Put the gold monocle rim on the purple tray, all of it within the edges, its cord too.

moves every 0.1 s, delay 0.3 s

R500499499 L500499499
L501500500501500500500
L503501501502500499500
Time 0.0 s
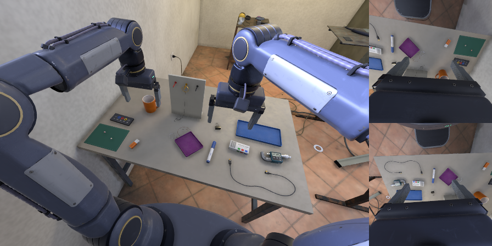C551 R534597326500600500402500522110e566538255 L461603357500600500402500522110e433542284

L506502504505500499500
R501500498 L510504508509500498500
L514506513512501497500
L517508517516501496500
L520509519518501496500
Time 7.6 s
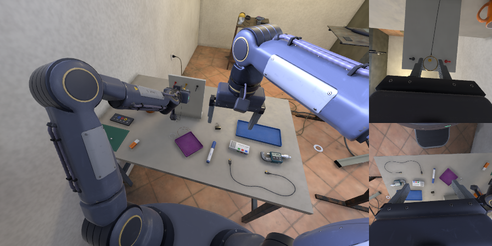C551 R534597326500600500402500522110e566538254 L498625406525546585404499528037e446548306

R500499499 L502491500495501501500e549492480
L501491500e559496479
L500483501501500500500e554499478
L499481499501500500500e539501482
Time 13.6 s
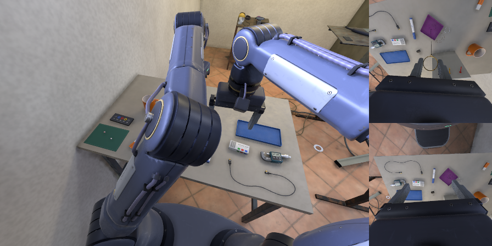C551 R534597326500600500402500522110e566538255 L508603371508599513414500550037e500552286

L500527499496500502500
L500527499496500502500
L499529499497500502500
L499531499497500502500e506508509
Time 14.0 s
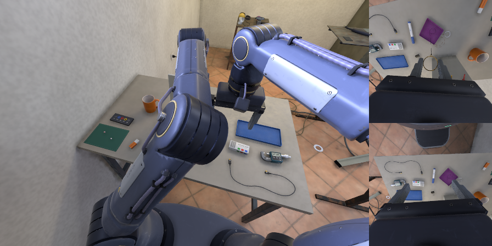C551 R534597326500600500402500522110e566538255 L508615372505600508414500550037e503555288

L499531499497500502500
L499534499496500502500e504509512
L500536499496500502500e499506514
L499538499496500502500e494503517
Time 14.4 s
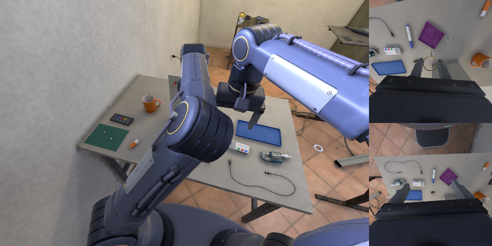C551 R534597326500600500402500522110e566538255 L508626372502600503414500550037e506559292

L499539499497500502500e492504518
L499541499497500502500e492506520
L500541499497500502500e492507522
L500541499497500502500e495510522
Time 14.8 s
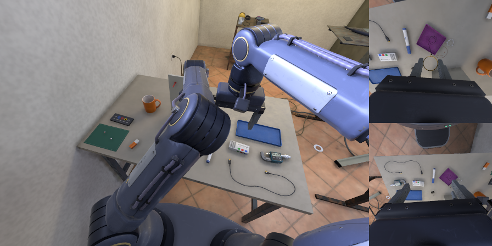C551 R534597326500600500402500522110e566538255 L508641371499600498414500550037e505561298

L499542498497500501500e498514521
L498541497498500501500e499515519
L497541495498500501500e501516517
L497541494e501516517
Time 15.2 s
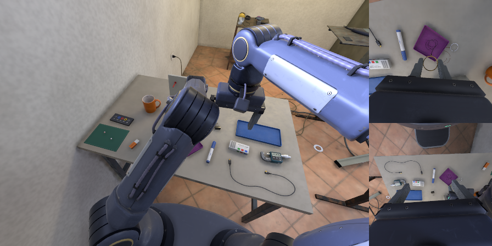C551 R534597326500600500402500522110e566538254 L508659371496600493414500550037e503565307

L497538495499500501500e502516515
L497534496
L498528496
L498522497500500500500e499511510
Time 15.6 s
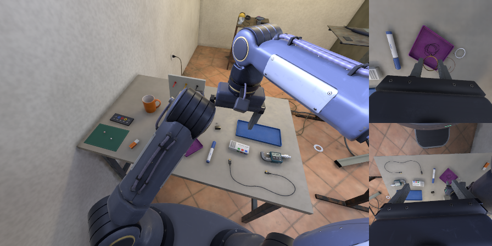C551 R534597326500600500402500522110e566538254 L507676370494599490414500550037e503572313

L500514499
L500510499
L500505499
hold
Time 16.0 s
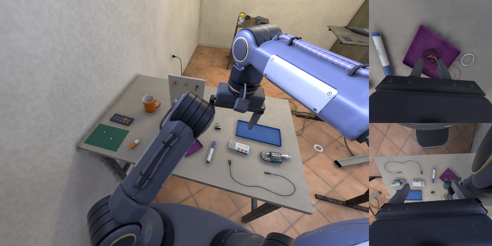C551 R534597326500600500402500522110e566538254 L506687369494599489414500550037e503576317

hold
L500499499500500500513
hold
hold
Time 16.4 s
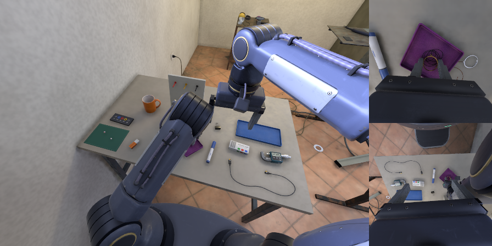C551 R534597326500600500402500522110e566538254 L506689369494599490414500550037e504577318

hold
hold
L499495500
L499490500500500500503
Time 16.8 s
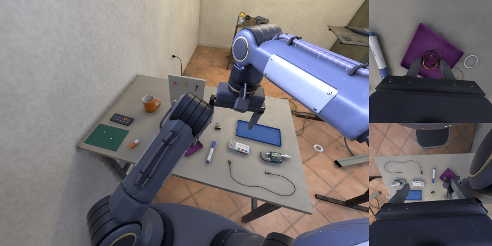C551 R534597326500600500402500522110e566538254 L507689369493599489414500550050e504577317

L500480500
L501471500500500500535
L501460501e499484486
L501453502500500500540e498482484
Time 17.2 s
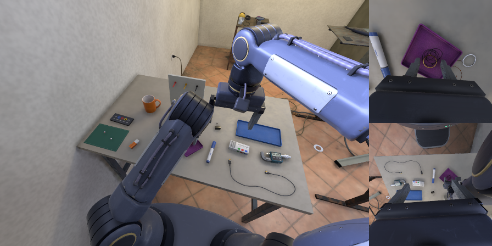C551 R534597326500600500402500522110e566538254 L507685369493599489414500550053e504575316

L501454502e498484485
L501459502500500500514e499488488
L500471501
L500482500
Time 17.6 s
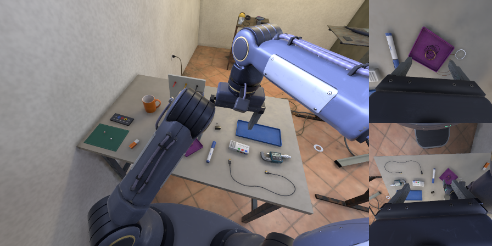C551 R534597326500600500402500522110e566538254 L507668370494599490414500550108e503568310

L500491499
hold
L499499499
hold
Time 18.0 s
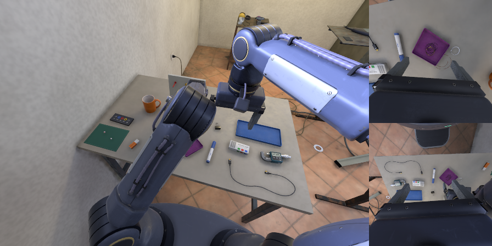C551 R534597326500600500402500522110e566538254 L508659370494599490414500551110e502565307

hold
hold
hold
hold
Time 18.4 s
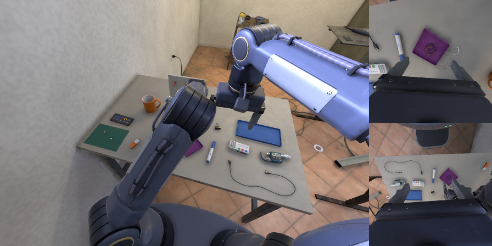C551 R534597326500600500402500522110e566538254 L507659370494599489414500551110e502565307

hold
hold
hold
hold
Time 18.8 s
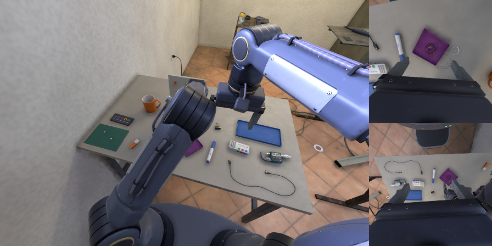C551 R534597326500600500402500522110e566538254 L507659370494599489414500551110e502565307

done
